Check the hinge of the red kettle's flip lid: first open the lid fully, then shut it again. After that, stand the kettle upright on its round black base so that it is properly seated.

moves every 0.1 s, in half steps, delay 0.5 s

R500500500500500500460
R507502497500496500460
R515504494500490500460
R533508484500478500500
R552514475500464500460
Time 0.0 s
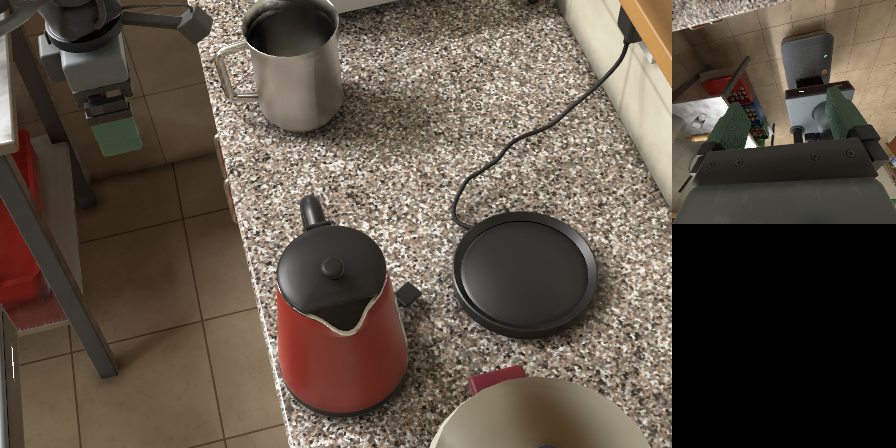C554 R432684427501600500523500403094e367643375

R569518467500452500468
R582522461500444500500
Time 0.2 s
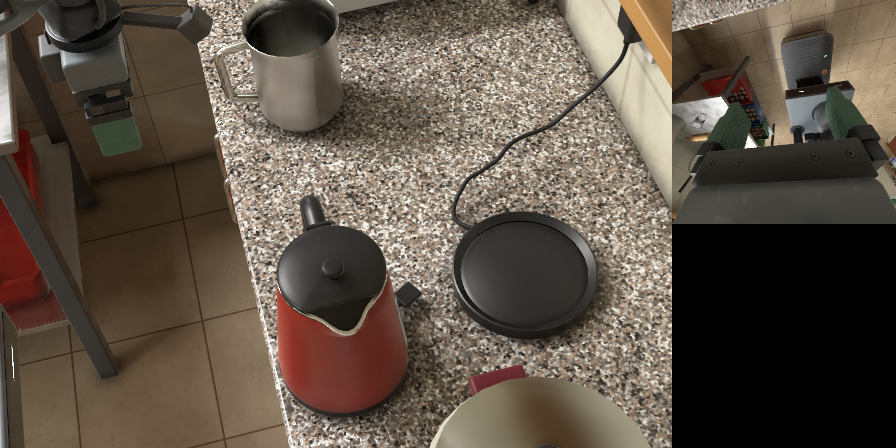C554 R432684427501600500523500403094e367643375

R587524460500438500500
R587526460500438500500
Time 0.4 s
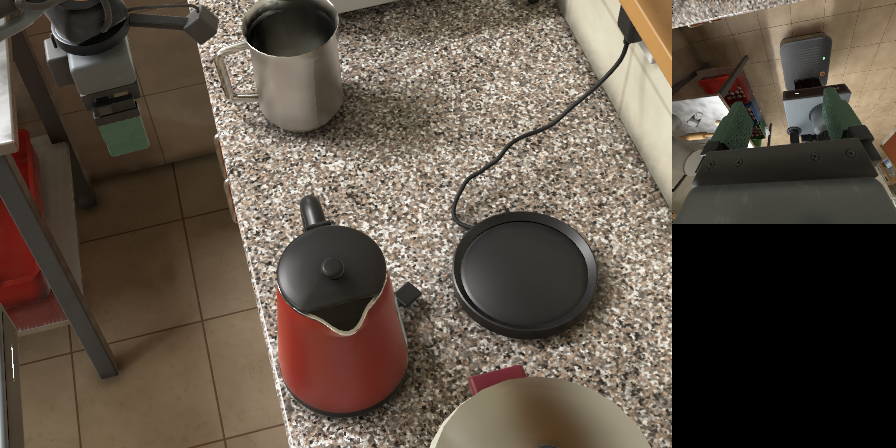C554 R434685427501600500527500404087e367643375

R584526462500438500500
R582528461500436500500
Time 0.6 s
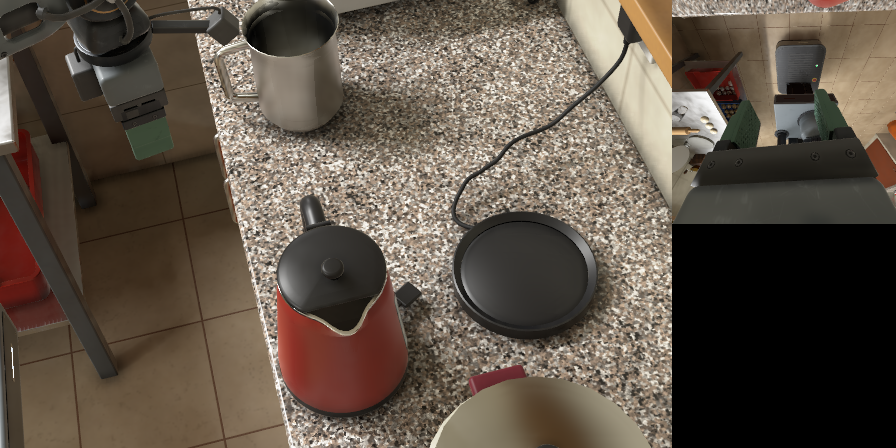C554 R441687423501600500543500410064e370643376

R574530464500436498500
R567532469500438498500
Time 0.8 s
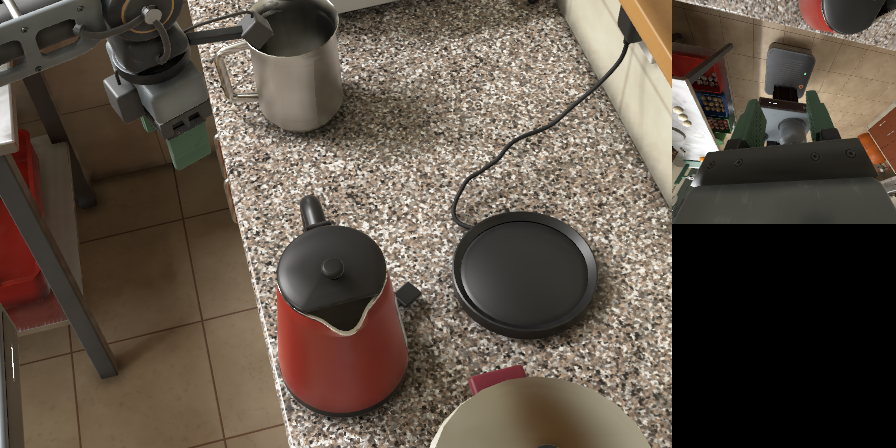C554 R450689419500600500561500421047e375644378

R559534472500438498500
R552538475500438500500
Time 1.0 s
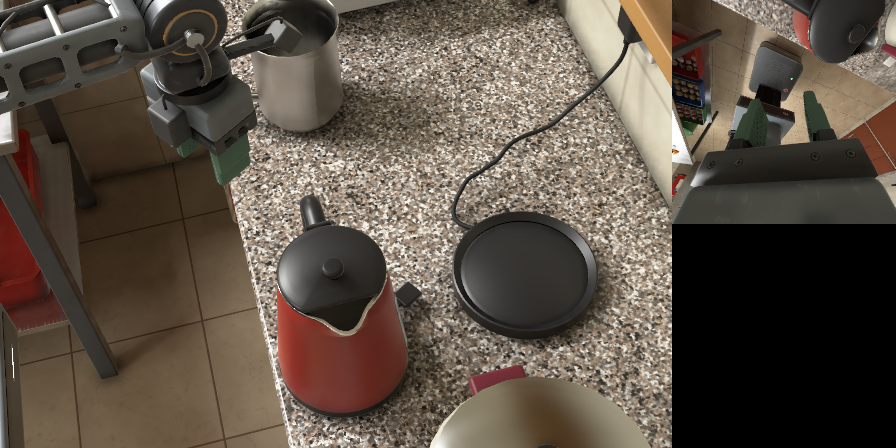C554 R459692415500600500578500437046e381646379

R539536481500442500500
R528534488500448500500
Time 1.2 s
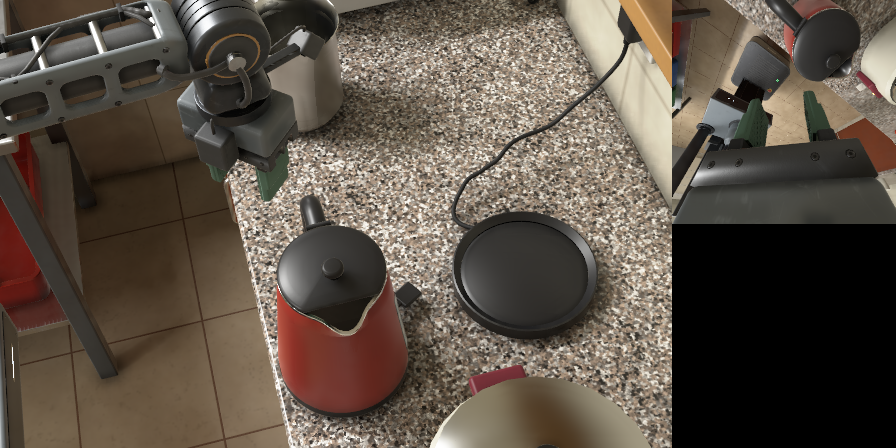C554 R466694412499600500588501452046e388649380

R517532492500462498500
R509530495
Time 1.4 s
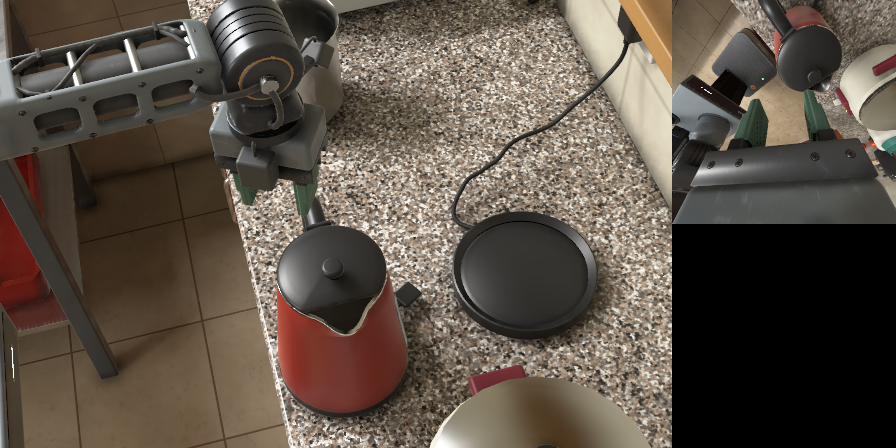C554 R473697408500600500596500473046e394651381

R503522496500496500500
hold
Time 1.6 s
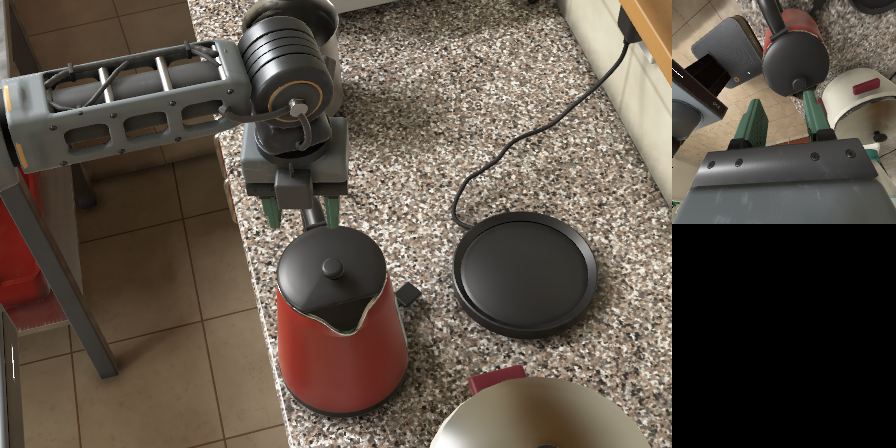C554 R479701406500600500600500496046e398654381

R500502500
hold
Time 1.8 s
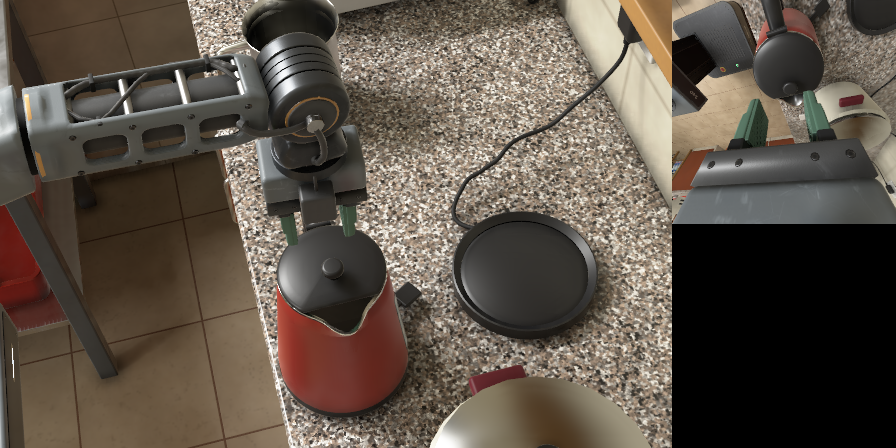C554 R483706404500600500598500519046e401656381

hold
R502510500
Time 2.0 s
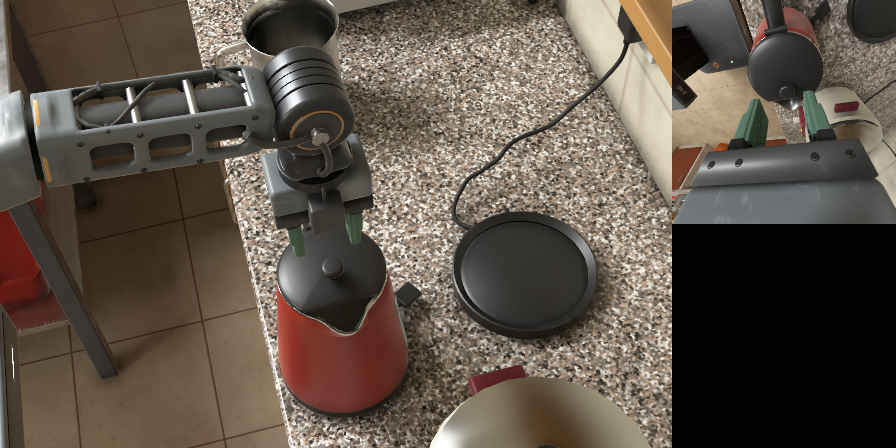C554 R483709404500600500597500523046e402656381

R504522501
R504538501
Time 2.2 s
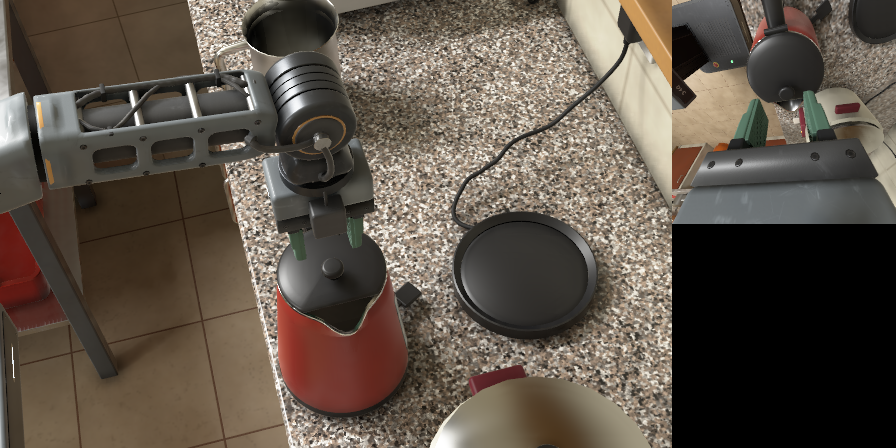C554 R483710404500600500597500523046e402656381

R502548500500500500472
R500544500
R500530500
R500514500
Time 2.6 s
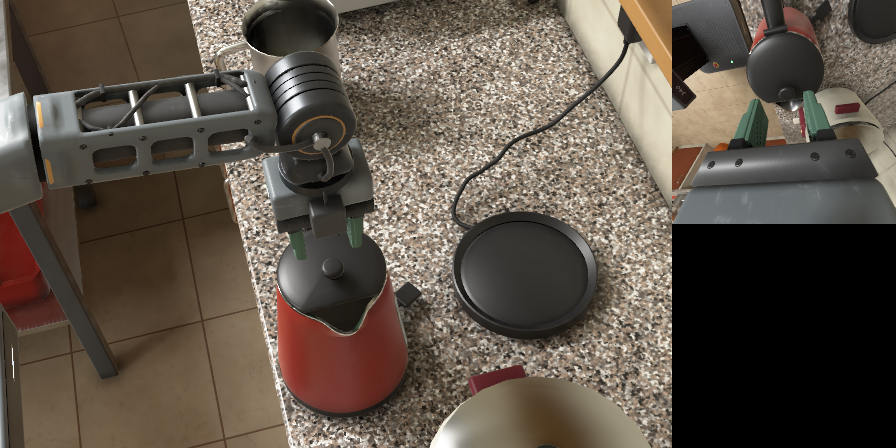C554 R483710404500600500597500523046e402656381

hold
hold
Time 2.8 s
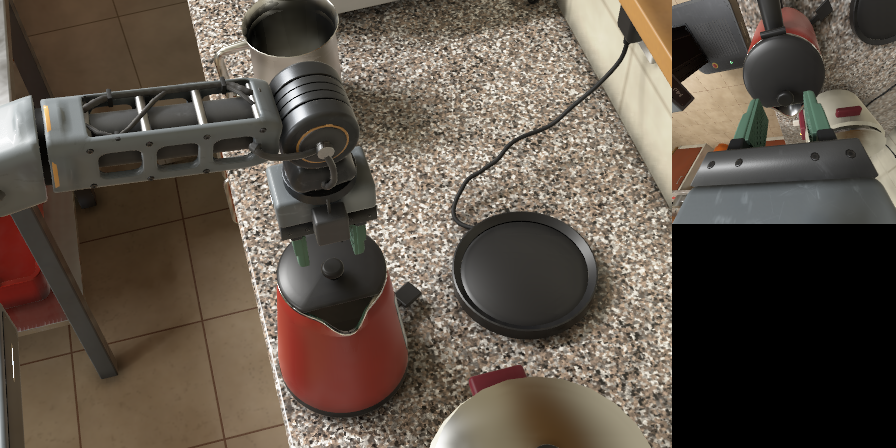C554 R484713404500600500597500523046e403657381

R500500498
hold
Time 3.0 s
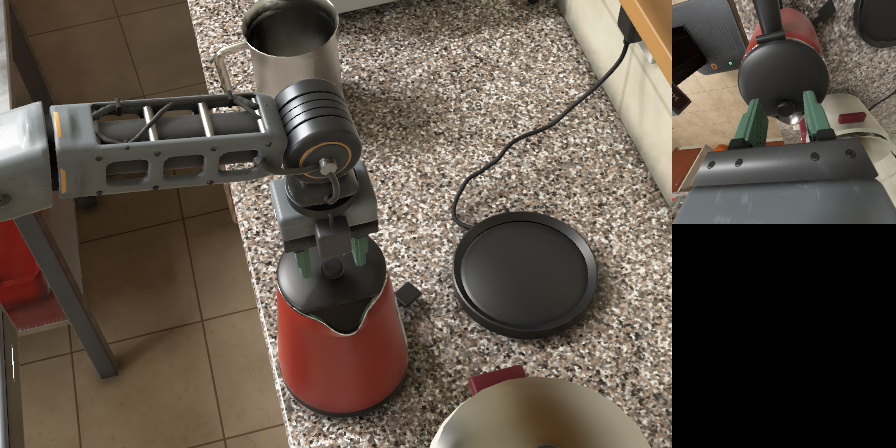C554 R484718404500600500597500523046e404657381

R500500500
hold
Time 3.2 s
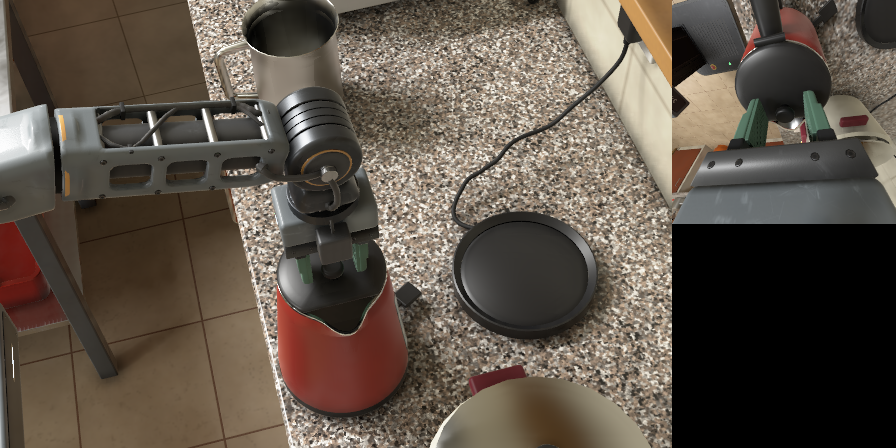C554 R484721404500600500597500523046e404658381

hold
R500500502500500500494
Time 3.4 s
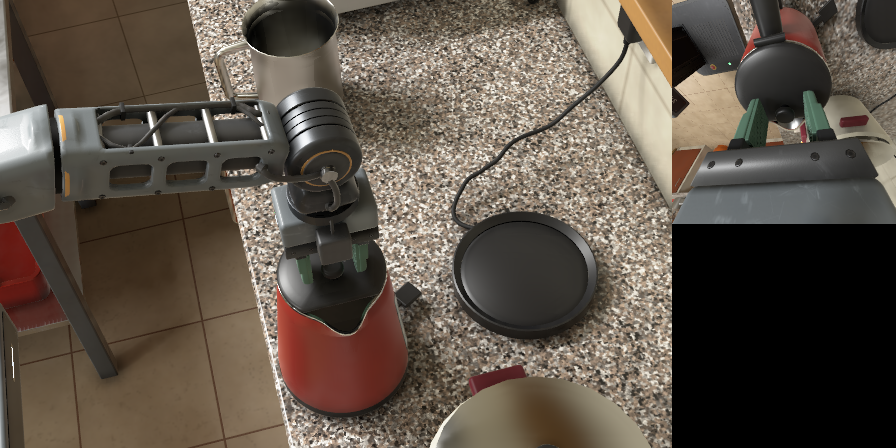C554 R484721404500600500597500523042e404658381

hold
hold
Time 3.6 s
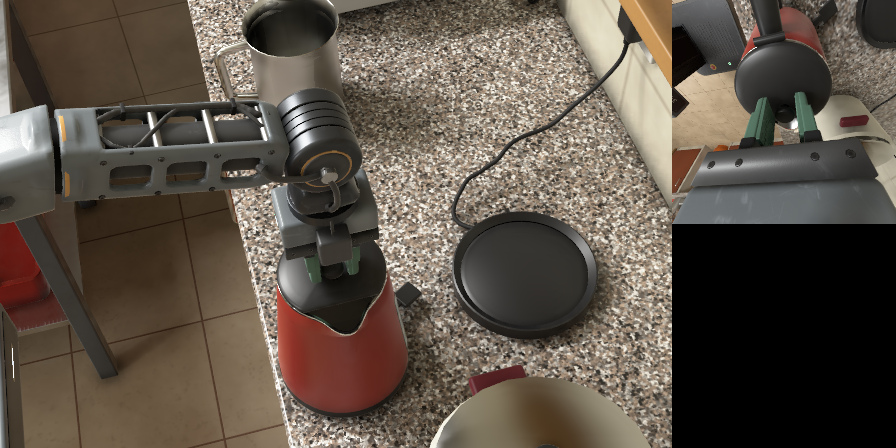C554 R484721403500600500597500523024e404658381

R502494502494500497500
R501486506488500496500
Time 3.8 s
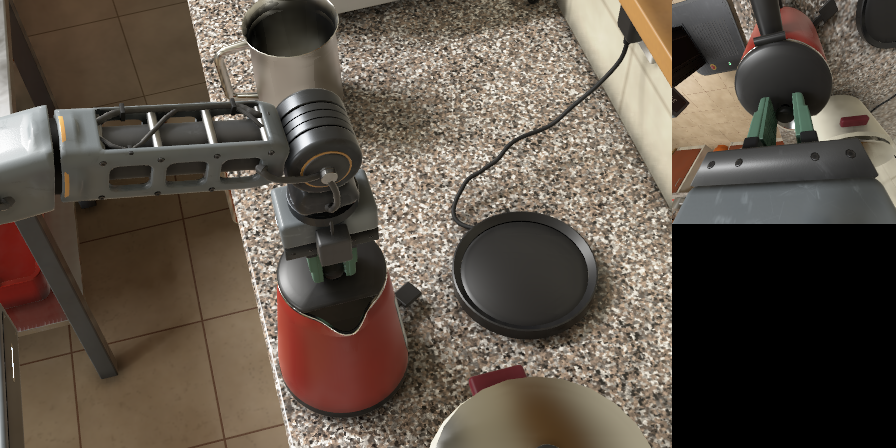C554 R484721403500600500597500523023e404658381

R499476510479500495500
R498472516471498492500
